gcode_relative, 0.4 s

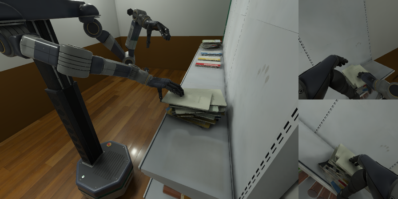R 613 85 75, 48 2 -88, 87 10 48, 96, tips 15 -12 123, 21 110 122, 4 113 124, -13 107 121, -28 104 102. L 497 197 323, 27 -52 -81, -90 16 -40, 96, tips 15 12 123, 21 -106 124, 4 -106 125, -13 -107 122, -28 -104 102. Camera 772 -516 452, -36 76 -53, 92 39 -6

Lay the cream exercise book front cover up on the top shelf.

T1 G91 G1 X-8.6 Y1.6 Z40.3 A0.0 B0.0 C0.0 S85.4
T1 M100 (index) -0.7 -3.9 0.5
T1 M100 (middle) 0.3 -4.6 0.4
T1 M100 (ring) 0.0 1.3 -0.2
T2 G91 G1 X1.0 Y0.0 Z-0.4
